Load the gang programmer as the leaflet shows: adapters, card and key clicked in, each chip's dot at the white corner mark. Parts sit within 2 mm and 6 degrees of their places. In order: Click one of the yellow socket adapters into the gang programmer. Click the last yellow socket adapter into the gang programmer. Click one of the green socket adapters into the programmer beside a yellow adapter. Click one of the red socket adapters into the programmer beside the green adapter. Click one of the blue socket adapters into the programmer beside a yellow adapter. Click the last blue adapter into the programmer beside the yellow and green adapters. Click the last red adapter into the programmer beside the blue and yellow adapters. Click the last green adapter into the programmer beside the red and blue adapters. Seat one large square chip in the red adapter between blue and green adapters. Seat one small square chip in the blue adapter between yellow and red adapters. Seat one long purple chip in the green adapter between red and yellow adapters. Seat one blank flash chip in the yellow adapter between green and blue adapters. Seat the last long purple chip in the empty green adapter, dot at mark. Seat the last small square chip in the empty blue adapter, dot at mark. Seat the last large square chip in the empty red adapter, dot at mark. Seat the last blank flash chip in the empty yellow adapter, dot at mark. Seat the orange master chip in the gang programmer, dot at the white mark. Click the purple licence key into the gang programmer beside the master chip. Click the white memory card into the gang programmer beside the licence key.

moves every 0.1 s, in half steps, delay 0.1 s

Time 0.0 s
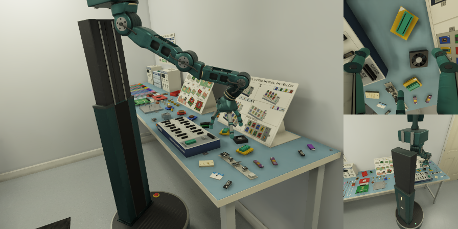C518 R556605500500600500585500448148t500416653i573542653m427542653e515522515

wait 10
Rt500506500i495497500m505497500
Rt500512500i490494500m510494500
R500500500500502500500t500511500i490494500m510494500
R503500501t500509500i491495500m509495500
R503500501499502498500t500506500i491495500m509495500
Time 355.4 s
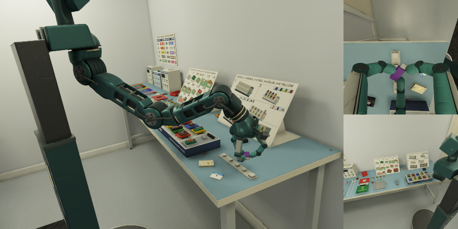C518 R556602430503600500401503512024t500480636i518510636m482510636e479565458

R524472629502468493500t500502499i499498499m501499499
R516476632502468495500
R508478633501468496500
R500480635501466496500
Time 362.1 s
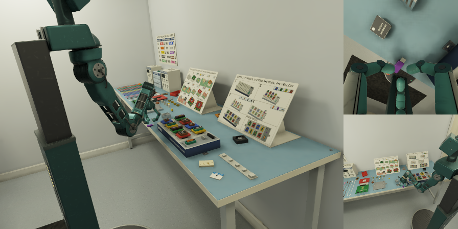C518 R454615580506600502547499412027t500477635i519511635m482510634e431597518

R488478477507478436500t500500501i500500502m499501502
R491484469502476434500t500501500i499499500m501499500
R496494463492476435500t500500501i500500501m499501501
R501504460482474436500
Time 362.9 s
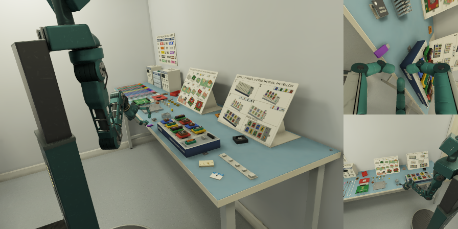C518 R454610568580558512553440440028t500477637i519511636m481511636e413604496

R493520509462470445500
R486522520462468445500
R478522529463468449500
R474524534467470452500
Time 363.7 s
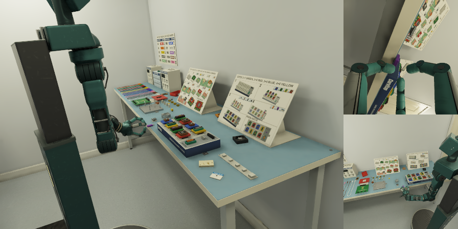C518 R447618577594502535504400497028t500477637i519511636m481511636e411604493

hold
hold
hold
hold
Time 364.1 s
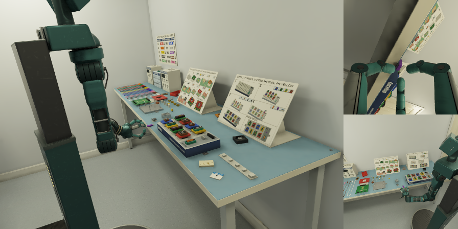C518 R446621578592500539500400500028t500477637i519511636m481511636e411604493

hold
R512500504
R524500509
R527502512
R524502509
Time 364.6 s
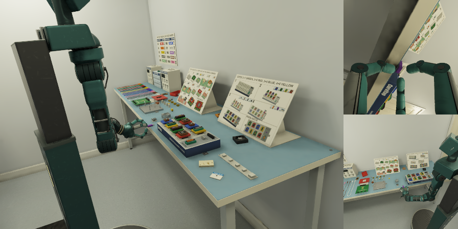C518 R449621579592500538500400500028t500477637i519511636m481511636e412604493

R515500506
hold
hold
Rt500503500i498499500m502499500
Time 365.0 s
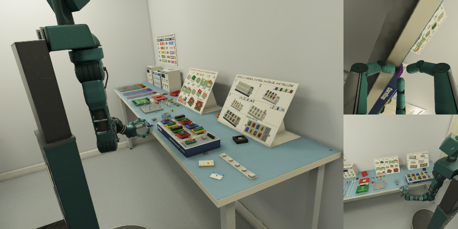C518 R451621580592500539500400500028t500478636i519511636m481511636e412604493

Rt500508500i493496500m507496500
Rt500506500i495497500m505497500
Rt500501499i497498498m503499499
Rt500503498i495497497m505497497
Rt500504497i494496496m506497496
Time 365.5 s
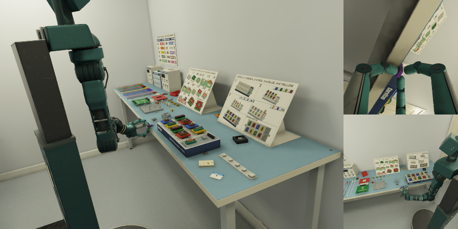C518 R452621580592500539500400500016t500483636i514508636m486508636e412604493

hold
Rt500504499
hold
hold
Ri495497497m505497497
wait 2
R500488500
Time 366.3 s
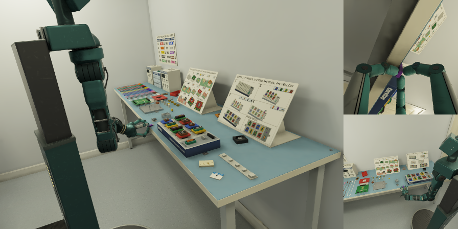C518 R452621580592500539500400500012t500485635i512507635m488507635e412604493

R500470500
R500442500
R504418501503504501500
R530412496514518510500
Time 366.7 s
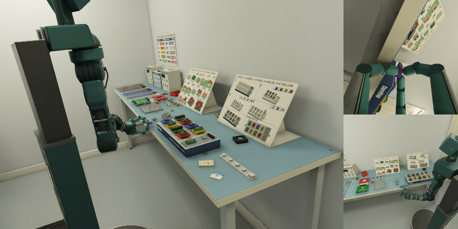C518 R452614580592500539500400500012t500486635i512507635m488507635e412604494

R560418490526532521500
R580436481536542525500
R588454474542548530500
R591466468544550529500
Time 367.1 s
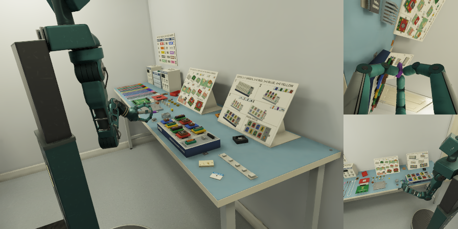C518 R463597577598508519512403481012t500486635i512507635m488507635e412603503

R592470466545552527500
R592474460545552527500
R590478454545552527500
R588484448545552525500
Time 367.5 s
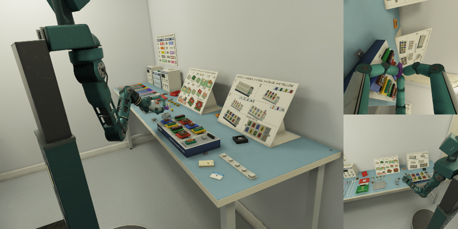C518 R483591568595528487516419443012t500486635i512507635m488507635e419600514

R588486444544552523500
R586490436545554520500
R581494429545556520500
R575496423543554521500
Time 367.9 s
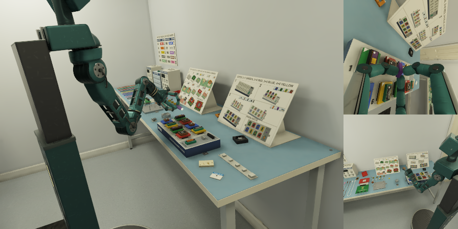C518 R502589554577553465498446416012t500486635i512507635m488507635e433595520

R571500418543554521500
R565504412543556521500i494498496m505498497
R556506406541556522500
R546508401541556520500
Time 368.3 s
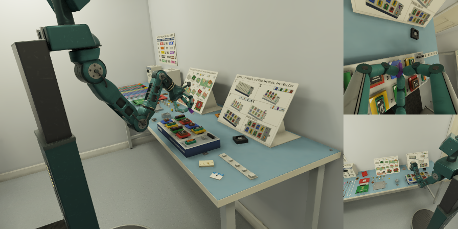C518 R517589536550576459467474410012t500486635i512507635m488507635e449591517

R539512398541558520500
R530514398541556520500
R522514399540556518500
R513516402540554518500i494498496m505498497
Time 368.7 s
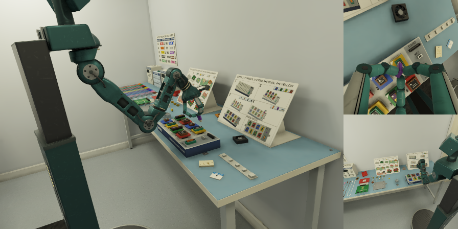C518 R525592514521593471433493426012t500486635i512507635m488507635e461588504

R505518409538550517500i494498496m505499497
R500520428530542513500i494498496m505499497
R497520448522530509500i494498496m505499497
R497518473512516504500i494498496m505499497
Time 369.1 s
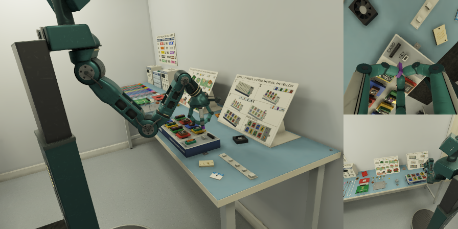C518 R525597495503600495410500455012t500486635i512507635m488507635e464588489

R499518492503506501500i494498496m505499497
R499512498i494498496m505499497
Ri494498496m505499497
Ri494498496m505499497
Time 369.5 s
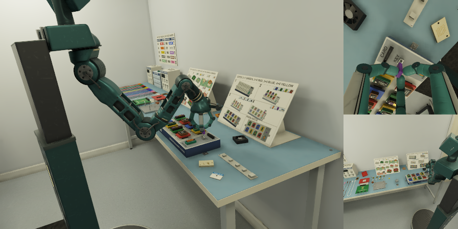C518 R525600492500600500407500462012t500486635i512507635m488507635e462589486

R500498500500500500500i494498496m505499497
Ri494498496m505499497
Ri494499496m505499497
Ri494499496m505499497
Ri494499496m505499497
Ri494499496m505499497
R499502498499498503500i494499496m505499497
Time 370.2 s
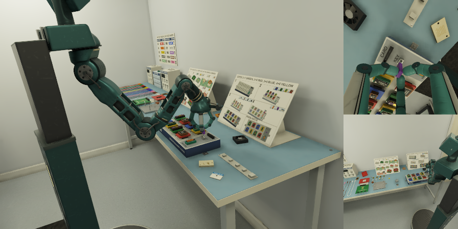C518 R525600492500600500407500462012t500486635i512507635m488507635e462589486

R499502498499498504500i494499496m505499497
R501500497498498507500i494499496m505499497
R499500498498498507500i494499496m505499497
R500502500i494499496m505499497
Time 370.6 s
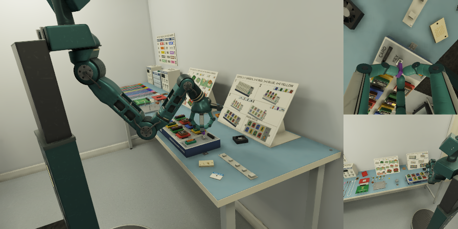C518 R525600491496600499408496461012t500486635i512507635m488507635e463588486

R500504500i494499496m505499497
R500504500i494499496m505499497
R500506500i494499496m505499497
R500506500i494499496m505499497
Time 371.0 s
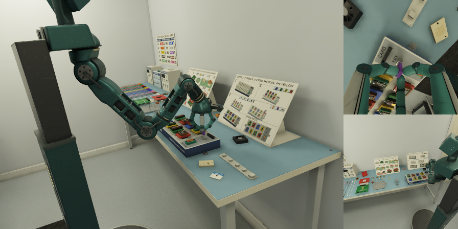C518 R525601491496600499408495461012t500486635i512507635m488507635e463588486

R500506500i494499496m505499497
R500506500i494499496m505499497
R498506501t500502498i494499496m505499497
R498508501i494499496m505499497
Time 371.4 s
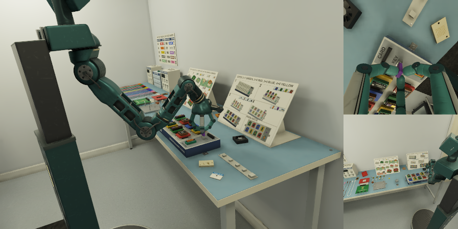C518 R525602491495600499408495461012t500486635i512507635m488507635e463588486

R500510500t500502499i494499497m505499498
R502510499i494499497m505499497
R502508499i494499497m505499497
R500508500i494499497m506499497
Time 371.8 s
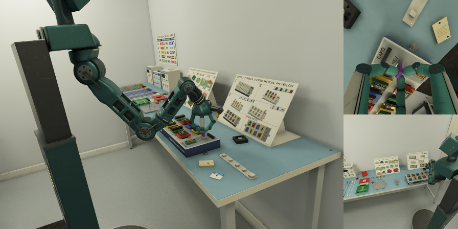C518 R525603491496600499408496461012t500485634i512507634m488507635e462589486

Ri494499497m506499497
Ri494499497m506499497
Ri494499497m506499497
Ri494499497m506499497
Ri494499497m506499497
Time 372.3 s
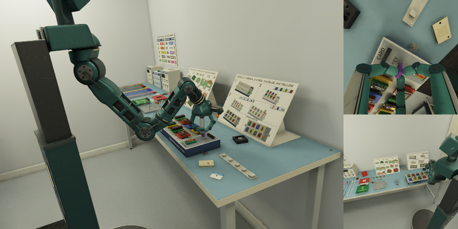C518 R525604491496600499408496461012t500485634i512507634m488507635e462589486

Ri494499497m506499497
R500504500i494499497m506499497
Ri494499497m506499497
R500500500i494499497m506499497
Rt500501500i495499498m505499498
R501498502i498500499m502500499
Rt500499500i501500500m499500500
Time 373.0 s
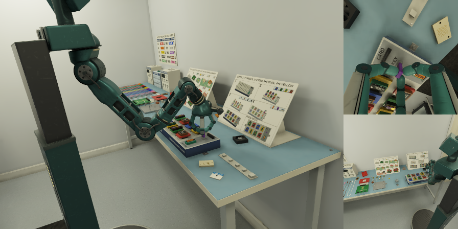C518 R525604491495600499408495461012t500485635i512507635m488507635e462589486

R500500500500498500500t500499500i501501500m499501500
Rt500498500i502501500m498501500
Rt500498500i502501500m498501500
hold
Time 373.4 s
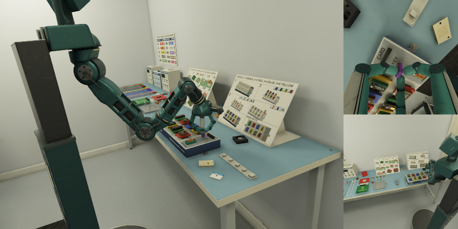C518 R525604491495600499408495460015t500483635i513508635m487508635e462589486

Ri502501500m498501500
Rt500498501i502501501m498501501
Ri502501501m498501501
hold
Ri501501501
hold
R500498500
R501492502501502497500
R501484502501504496500
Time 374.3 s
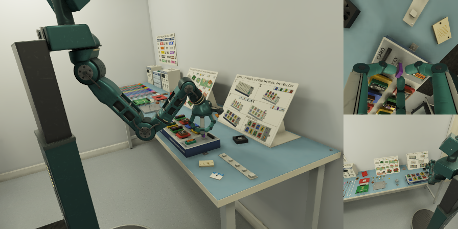C518 R525604491495600499408495460022t500481636i517510636m484509636e462589486

R501482502501504496500
R501484502502502495500
R501490502
hold
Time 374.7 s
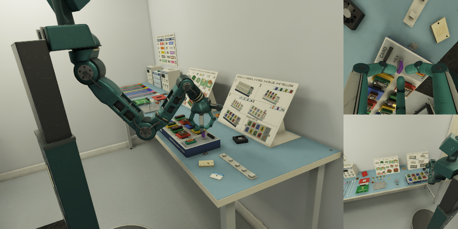C518 R525600492499600500407499462022t500481636i517510636m484509636e462589486

R502498499499500498500
Rt500503500i498499500m502499500
R500500500t500505500i496497500m504498500
hold
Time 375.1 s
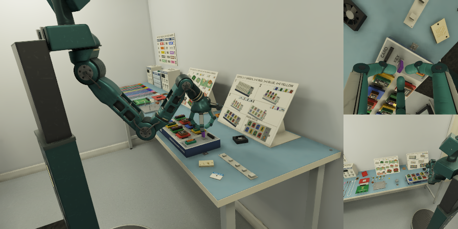C518 R525600492500600500407500462021t500481636i516510637m484509636e462589486

Rt500504501i496497500m504498500
Rt500504501i496497500m504498500
Rt500504500i496497500m504498500
Rt500505500i495497500m504497500
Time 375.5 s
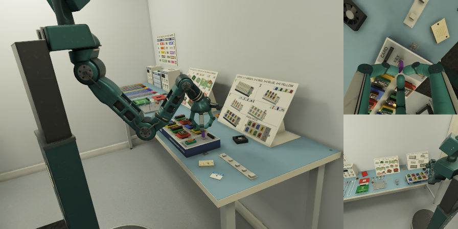C518 R525600492500600500407500462010t500487637i512507637m488507636e462589486

Rt500505500i495497500m504497500
Rt500505500i495497500m504497500
Rt500502500i498499500m502499500
Rt500503498i496498497m504498498
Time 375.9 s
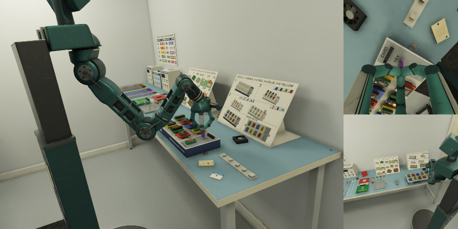C518 R525600492500600500407500462000t500492638i507504638m492504638e462589486

R500504500t500504497i495497496m504498497
R500508500
R500510500
R498514501t500510493i487493489m512493490
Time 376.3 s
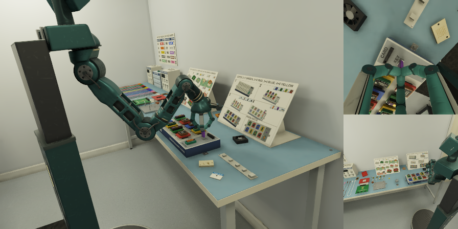C518 R525600492501600500407501462000t500492637i507504637m493504637e462589486

R498516501t500516487i480488480m519489481
R501516502t500519484i476486475m523487476
R501518502t500518485
R499522503
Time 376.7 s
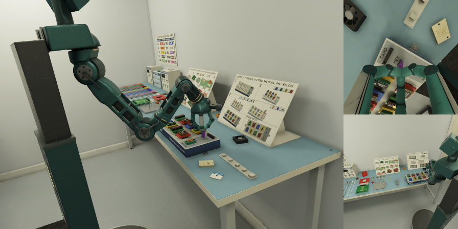C518 R525601491501600500407501462000t500494635i506503636m494504635e461589486

R499524503
R501526502
R501528502
Ri477487477
hold
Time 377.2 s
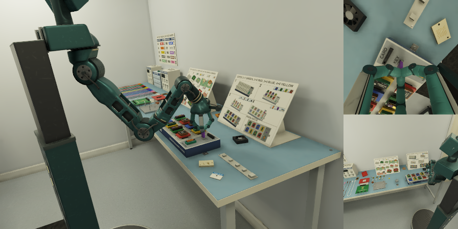C518 R525601491502600500407502462000t500494635i506503635m494504635e461590486

hold
R501512502
R501498502
R501484504
R501474502i477487476
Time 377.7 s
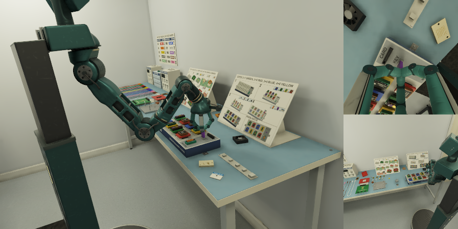C518 R525601491500600500407500462000t500494636i506503636m494503636e462589486

R498478501t500517485
hold
hold
hold
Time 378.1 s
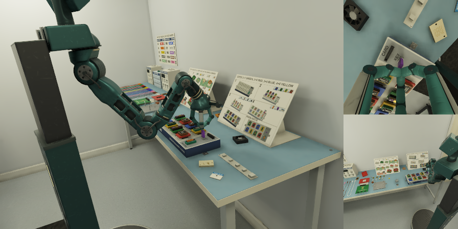C518 R525597492500600500407500462000t500494636i506503636m494503636e464588486

hold
hold
Rt500513488i481489481m518489482
Rt500510491i485492486m514492487
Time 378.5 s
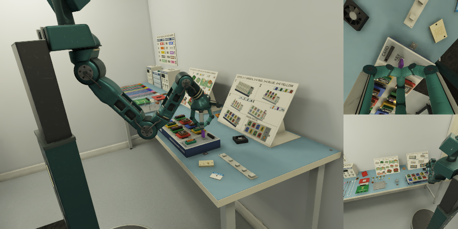C518 R525597492500600500407500462000t500494636i506503636m494503636e464588486

Rt500507493i488493489m511494490
R502502495t500499496i497498494m503498494
R505502483t500484501i513507499m488507499
R515506450499498503500t500473501i523514501m477513501
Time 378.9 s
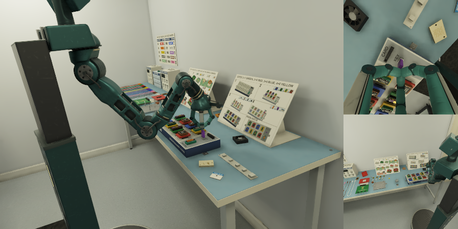C518 R526597491500600500407500462000t500492635i506504635m494504634e464588486

R522512418497496503500i523513503m477513504
R527518389497494503500m485509502
R524522373499494503500i506504501
R515526368500496500500t500499501
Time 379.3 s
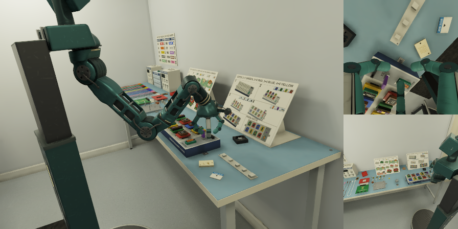C518 R530600471497600498409497459050t500466636i529517637m471516637e466585478

R508530366500496500500t500501500m501500500
R500538373501496497500i499500500
R493546384502498495500
R489556415
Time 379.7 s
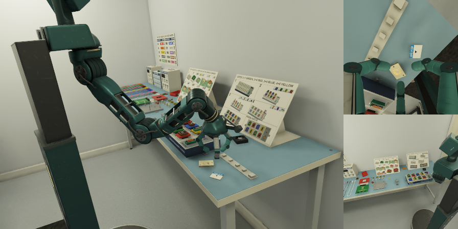C518 R531608442498600500410498456050t500467636i529517637m471517636e465582463

R490558448t500501500
R495548479499500498500
R498532494
R498516501i499499500
